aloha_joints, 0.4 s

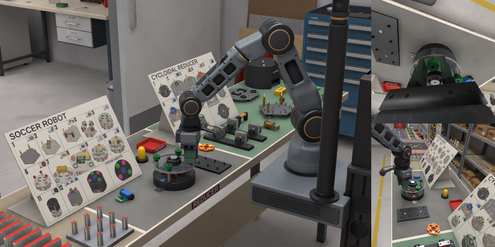R joints -37 18 116 0 46 -166, 374 240 95, 0 -1 -100, -41 91 0, 30. Torso joints 490. Base. Camera -543 1677 899, 51 -78 -37, -84 -54 -2
[-0.654, 0.307, 2.033, -0.002, 0.809, -2.905, 0.32, 0.490, 0.000, 0.000, 0.000]

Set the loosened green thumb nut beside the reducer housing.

[-0.652, 0.307, 2.032, 0.002, 0.811, -2.364, 0.32, 0.490, 0.000, 0.000, 0.000]
